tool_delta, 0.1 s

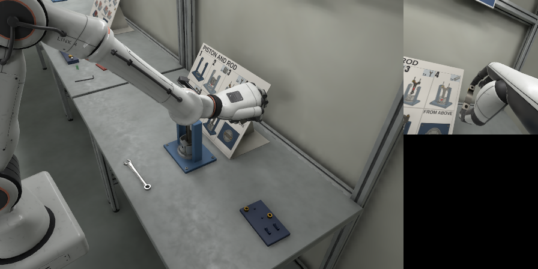R 155 568 842, 35 79 50, 86 -49 17, 52, tips 21 16 177, 21 115 178, 9 64 89, -15 61 79, -31 59 72. Base. Camera 778, 0 62 79, 100 0 0

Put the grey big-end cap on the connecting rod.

R526495483506509487485t501529496i503470495m500500500r500500500l501500500
